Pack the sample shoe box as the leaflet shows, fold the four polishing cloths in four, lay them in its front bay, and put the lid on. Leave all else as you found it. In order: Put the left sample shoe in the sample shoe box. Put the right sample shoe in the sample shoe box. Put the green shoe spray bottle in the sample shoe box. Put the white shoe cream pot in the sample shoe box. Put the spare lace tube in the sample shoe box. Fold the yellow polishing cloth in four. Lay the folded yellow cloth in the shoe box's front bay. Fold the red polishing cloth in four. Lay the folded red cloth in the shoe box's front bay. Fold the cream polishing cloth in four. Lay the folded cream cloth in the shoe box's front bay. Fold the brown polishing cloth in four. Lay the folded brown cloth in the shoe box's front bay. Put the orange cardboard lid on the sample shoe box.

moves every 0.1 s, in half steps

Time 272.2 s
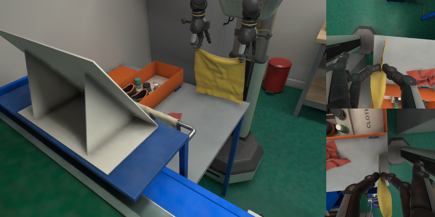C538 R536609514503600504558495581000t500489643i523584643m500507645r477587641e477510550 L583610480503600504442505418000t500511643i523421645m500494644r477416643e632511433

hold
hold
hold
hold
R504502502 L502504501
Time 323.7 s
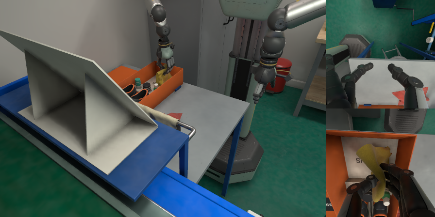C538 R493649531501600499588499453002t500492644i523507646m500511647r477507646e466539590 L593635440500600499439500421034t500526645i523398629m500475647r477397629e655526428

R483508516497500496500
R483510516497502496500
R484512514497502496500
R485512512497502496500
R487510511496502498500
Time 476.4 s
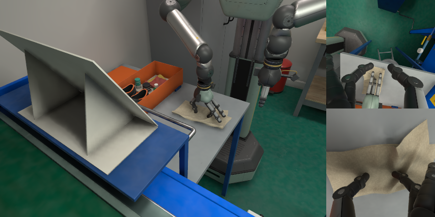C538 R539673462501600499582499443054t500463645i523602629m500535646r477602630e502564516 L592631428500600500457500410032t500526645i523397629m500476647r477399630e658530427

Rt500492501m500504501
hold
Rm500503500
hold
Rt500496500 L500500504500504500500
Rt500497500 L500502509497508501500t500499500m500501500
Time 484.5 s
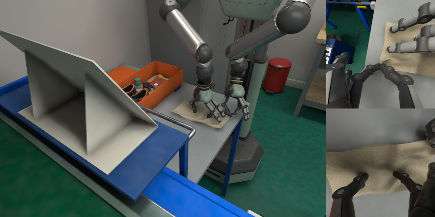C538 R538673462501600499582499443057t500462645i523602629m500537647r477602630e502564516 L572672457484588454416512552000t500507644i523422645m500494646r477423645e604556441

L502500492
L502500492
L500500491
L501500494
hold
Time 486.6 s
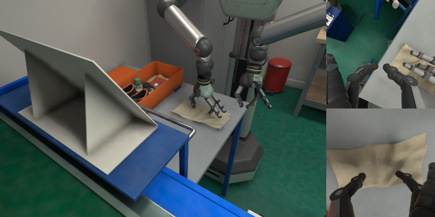C538 R538666463501600499582498443071t500455645i523603629m500544647r477602630e500560517 L585652449485595472401488510011t500515645i523398630m500487647r477397629e641543427

Rt500495500m500504500 L522478484513474509500t500505500m500495500
R499496502t500498500m500502500 L518478487514474507500t500502500m500499500
R500496504t500495500m500505500 L515476488512472504500t500504500m500496500
R500496504t500498500m500502500 L513476489509472500500t500502500m500498500
Rt500495500m500504500 L510478489508472497500t500503500m500497500
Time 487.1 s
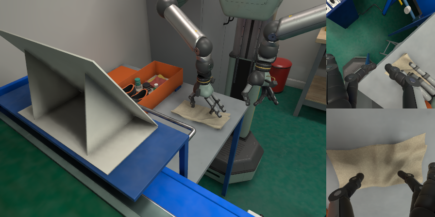C538 R538666463501600499582498443081t500450645i523603629m500548647r477602630e499560517 L590646444487597479403483482020t500519645i523398630m500482647r477397629e654539427

R498496504t500498500m500501500 L508478489508470497500e502482501
Rt500496500m500504500 L507478486510470498500t500502500m500498500e503480499
Rt500499500m500501500 L508478484510472498500
R501498503t500496500m500504500 L507478483508472497500t500502500m500498500
Rt500499500m500501500 L504478484508472497500
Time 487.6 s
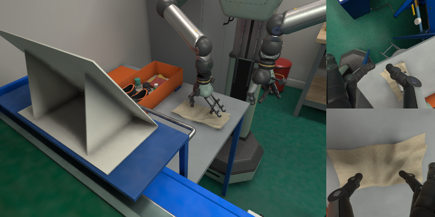C538 R538665463501600499582498443087t500447645i523603629m500551647r477602630e499559517 L592640440494599485412487455025t500522645i523398630m500480647r477397629e657534427

R499496502t500495500m500504500 L500478482510470498500t500502500m500498500
R498496504t500498500m500501500 L500480482510470498500
Rt500495500m500504500 L499480479508472497500t500502500
Rt500499499m500501499 L499480481508472497500m500499500
Rt500496499m500505499 L497480480507470499500m500499500
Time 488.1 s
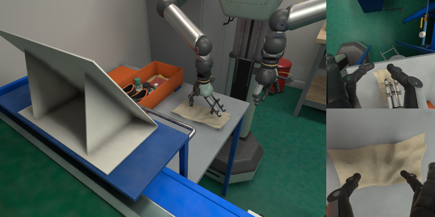C538 R538665463501600499582498443095t500443645i523603629m500555647r477602630e499559518 L593635434499600492428494431029t500524645i523398630m500478647r477397629e658532427

R501498503t500499500m500502500 L495482479509470500500t500501500m500498500
Rt500496500m500504500 L496484482508474497500t500501500
Rt500499500m500500501 L495486484507476499500t500501500
R498498504t500497500m500503500 L494488490504482500500t500501500
Rt500495500m500504500 L497492494503488499500t500501500
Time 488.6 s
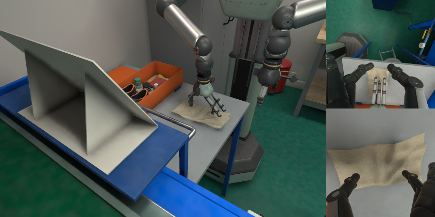C538 R538665463501600499582498443101t500440645i523603629m500559647r477602630e499559518 L591631429500600499447499415032t500525645i523398630m500476647r477397629e659531427

L498494499503494499500
Rm500503500 L499496502
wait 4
L498498504
hold
hold
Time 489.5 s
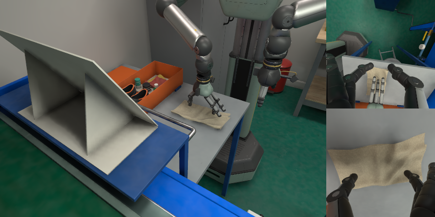C538 R538665463501600499582498443111t500435645i523602629m500563647r477602630e499559518 L591631428500600500449501414033t500526645i523398630m500476647r477397629e658531427

hold
Ri500499501r500499501
Rt500497500i500492506m500503500r500493506
Rt500493500i500482512m500507500r500483512
Rt500491501i500476515m500509500r500476515
Rt500492500i500479512m500507500r500479512
Rr500487506
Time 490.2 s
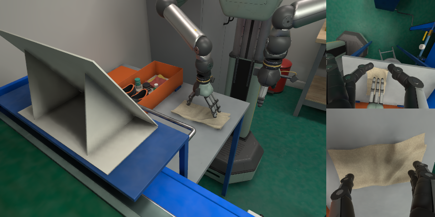C538 R538665463501600499582498443126t500425645i523578645m500573647r477578645e499559518 L591631428500600500449501414033t500526645i523398630m500476647r477397629e658531427

Ri500494503
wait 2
Rt500502500i500499500m500499500r500499500
R500500504t500506502i500497501m500497501r500497501
R498502504t500503500i500497500m500497500r500497500
R498504504t500501500i500499500m500499500r500499500
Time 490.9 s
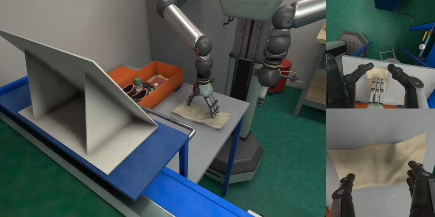C538 R538665463501600499582498442125t500428646i523571647m500571647r477571647e499559518 L591631428500600500449501414033t500526645i523398630m500476647r477397629e658531427

R497504505t500503501i500498500m500499500r500498500
R499504506t500501499m500499499
R497504505t500503499i500495499m500496499r500496499
R498504504t500504499i500495499m500495499r500495499
R498504504t500506500i500493500m500493500r500493500
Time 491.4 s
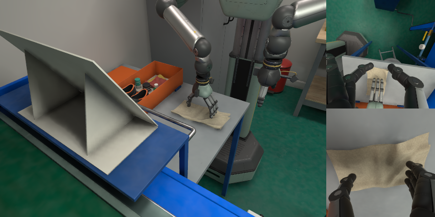C538 R537667463501600499582499442116t500432645i523565647m500566646r477565647e499560518 L591631428500600500449501414033t500526645i523398630m500476647r477397629e658531427

R499504506t500509500i500495500m500494500r500495500
R497504505t500509500i500495500m500495500r500495500
R497504505t500508499i500495500m500494500r500494500
R498504504t500506499i500493500m500495500r500492500
R498504504t500506500m500494500r500494500
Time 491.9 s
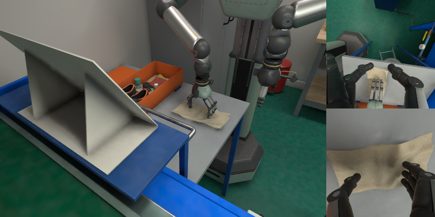C538 R537668464501600499582498443096t500444645i523557647m500557646r477556647e499561518 L591631428500600500449501414033t500526645i523398630m500476647r477397629e658531427

R497504505t500506500i500493500m500494500r500495500
R497504505t500506500i500495500m500493500r500494500
R497504505t500507500i500493500m500494500
R497504505t500507500m500494500r500494500
R497504505502502501500t500507500i500492500m500494500r500495500
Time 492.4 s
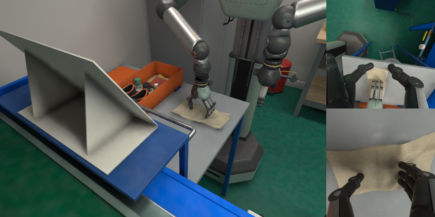C538 R536670465501600499582499442078t500452645i523548647m500548646r477548647e498562519 L591631428500600500449501414033t500526645i523398630m500476647r477397629e658531427

R497504505t500506500m500493500r500494500
R500504504500500500500t500506500i500495500r500495500
R500504504t500506500i500495500m500495500r500495500
R498502504t500506500i500495500m500495500r500495500
R498500504t500504500i500495500m500495500r500495500
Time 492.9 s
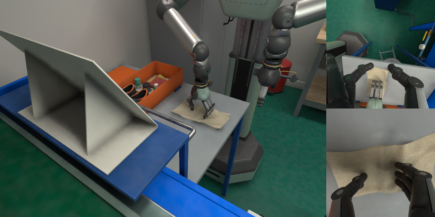C538 R536671465501600500582499442063t500460645i523540647m500540646r477541647e499563519 L591631428500600500449501414033t500526645i523398630m500476647r477397629e658531427

Rt500503500i500496500m500495500r500495500
Rt500503499i500498500m500498500r500499500
Rt500507499i500497500m500497500r500497500
Rt500501500i500499500m500499500r500499500
Ri500499500r500498500
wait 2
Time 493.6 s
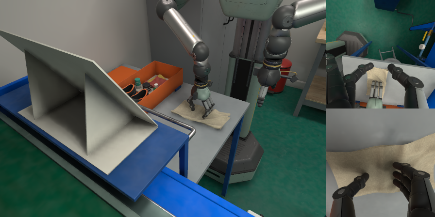C538 R536671465501600500582499442055t500463645i523536647m500536646r477536647e499563519 L591631428500600500449501414033t500526645i523398630m500476647r477397629e658531427

R499500502
R499504502
R500506504
R500504504
R499504502
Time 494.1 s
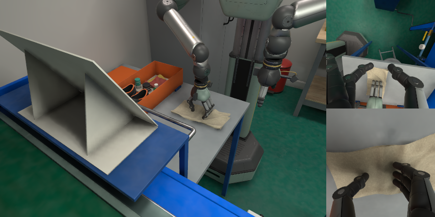C538 R536673465501600500582499442056t500463645i523536647m500536646r477536647e499564519 L591631428500600500449501414033t500526645i523398630m500476647r477397629e658531427

R499506502
R500506504
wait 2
Rt500499500
hold
Rm500500501
R498506504
Rm500501501r500501501
hold
Rt500502500i500499500m500499500r500499500
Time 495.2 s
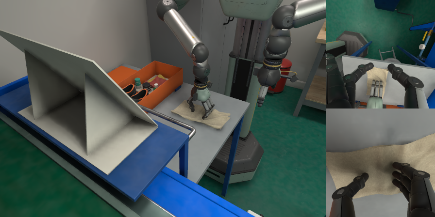C538 R536673465501600499582498442056t500462645i523536647m500535647r477535647e499564519 L591631429500600500449500414033t500526645i523398630m500476647r477397629e658531427

Rt500507499i500496500m500496500r500496500
Rt500512498i500494499m500493499r500494499
R498504504t500513498i500493499m500493499r500493499
Rt500511498i500493499m500493499r500493499
R499504506t500506499i500495500m500495500r500495500
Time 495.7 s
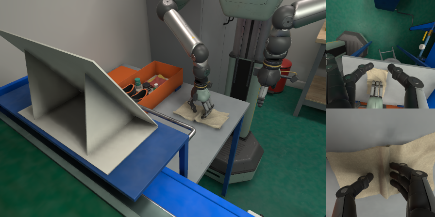C538 R536673465502600499582498442035t500475643i523528645m500528645r477528645e499564519 L591631428500600500449501414033t500526645i523398630m500476647r477397629e658531427

R499504506t500502500
Rt500497501i500500501m500500501r500500501
R497506505t500492502i500503501m500503501r500503501
Rt500492502i500504501m500504501r500504501
Rt500493501i500504501m500505501r500505501
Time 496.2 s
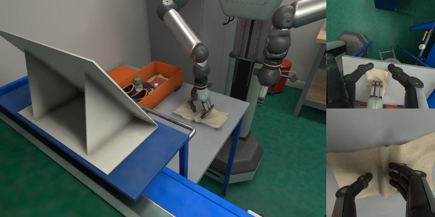C538 R536673465501600499582498442039t500471644i523528646m500528646r477528646e499564519 L591631429500600500449500414033t500526645i523398630m500476647r477397629e658531427

R500506504t500494501i500504501m500505501
Rt500494501i500504501r500504501
Rt500495501i500504501m500504501r500504501
R500504504t500501500i500500501m500500501r500500501
Rt500507499i500497500m500497500r500497500
Rt500512498i500494499m500494499r500494499
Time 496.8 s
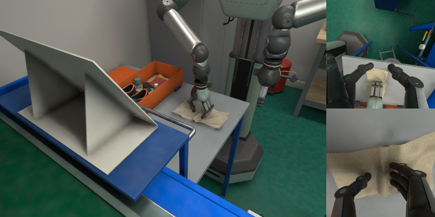C538 R536673465501600499582498442041t500471644i523529646m500529646r477529646e499564519 L591631428500600500449501414033t500526645i523398630m500476647r477397629e658531427

Rt500513497i500493499m500493499r500493499
Rt500511497i500493499m500493499r500493499
Rt500506499
R497506505t500501501i500497500m500497500r500497500
Rt500498502m500499501
Rr500500501
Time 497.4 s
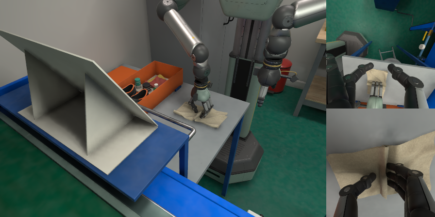C538 R536673465501600499582498442024t500480643i523521646m500521646r477521646e499564519 L591631428500600500449500414033t500526645i523398630m500476647r477397629e658531427

Rt500498501i500500501
Rt500498501
R497506505t500496501i500502501m500502501r500502501
Rt500494501i500504501m500504501r500504501
Rt500493501
Rt500494501i500504501m500505501r500504501
R500504504t500494501i500505501r500504501
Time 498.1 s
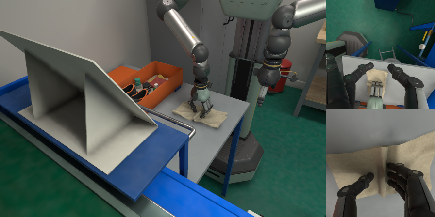C538 R536673465501600499582499442031t500475644i523523646m500523646r477523646e499564519 L591631429500600500449501414033t500526645i523398630m500476647r477397629e658531427

Rt500497501i500503501m500503501r500503501
Ri500501501r500502501
Rt500505499i500498500m500498500r500498500
Rt500510497i500495499m500495499r500495499
Rt500513497i500494499m500494499r500494499
Rt500509498
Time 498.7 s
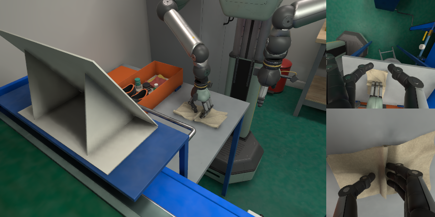C538 R536673465501600499582499442022t500481643i523521645m500520645r477520645e499564519 L591631428500600500449501414033t500526645i523398630m500476647r477397629e658531427

R497504505t500503500
Rt500499501
R497506505i500499501m500500501r500500501
Rt500497502i500500501
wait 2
R497506505t500498501
Rt500501500i500499500m500499500r500499500
R497504505t500505499i500496500m500497500r500497500
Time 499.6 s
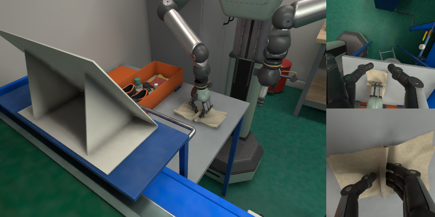C538 R536673465501600499582499442018t500482644i523518646m500518646r477518646e499564519 L591631428500600500449501414033t500526645i523398630m500476647r477397629e658531427

Rt500508497i500495499m500495499r500495499
Rt500508497i500495499m500495499r500495499
Rt500507497i500496499m500496499r500496499
Rt500504499i500497500m500497500r500497500
Rt500503500i500497500r500497500
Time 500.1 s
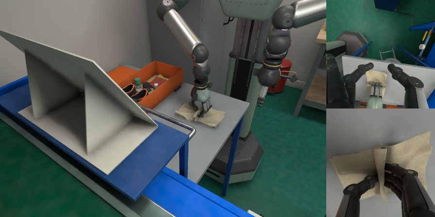C538 R536673465501600500582499442004t500491641i523511645m500512645r477511645e499564519 L591631428500600500449501414033t500526645i523398630m500476647r477397629e658531427

Rm500498500
R500504504t500503500i500498500m500497500r500498500
Rt500502500m500498500
Rt500500501i500500501m500499501r500500501
Rt500498501m500500501
Rt500501500i500499501m500498501r500499501
Rt500501500
Rt500505498i500498499m500497499r500498499
R497504505t500507498i500497499m500496499r500497499
Rt500507497i500497499r500497499
hold
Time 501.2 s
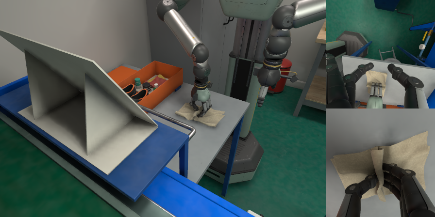C538 R536673465501600500582499442002t500491643i523508645m500511645r477508645e499564519 L591631428500600500449501414033t500526645i523398630m500476647r477397629e658531427

Ri500497500m500495499r500498500
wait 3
Rt500507498
hold
Rt500507497i500497499m500494499r500498499
Rr500497499
Rt500507497
hold
Rt500506497r500499500
R500502504
R500500504t500505498
Rm500495499
Ri500498500
hold
R498500504
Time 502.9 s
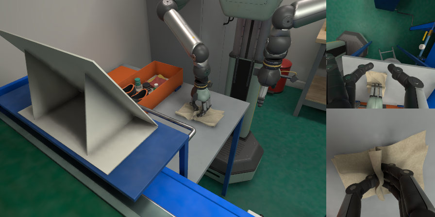C538 R536673465501600500582499442002t500491643i523506646m500510646r477506645e499564519 L591631428500600500449501414033t500526645i523398630m500476647r477397629e658531427

hold
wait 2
R500494504
R500486504
R499476502
R499468502m500494498
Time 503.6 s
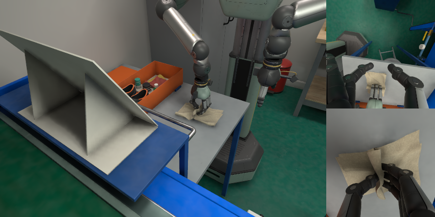C538 R536669465501600500582499442002t500492643i523506645m500511647r477505645e498562519 L591631428500600500449501414033t500526645i523398630m500476647r477397629e658531427

R500464504
R500462504
R498458504499500502500
R500460504
R500460504
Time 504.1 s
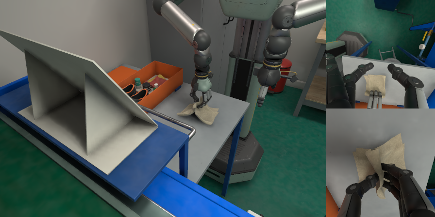C538 R536659465500600499582499442001t500492643i523505645m500511647r477505645e496557520 L591631428500600500449501414033t500526645i523398630m500476647r477397629e658531427

R500460504
R499460506502500501500e497474496
R499460506e500462491
R501460507e500458491
R502462510e497464496
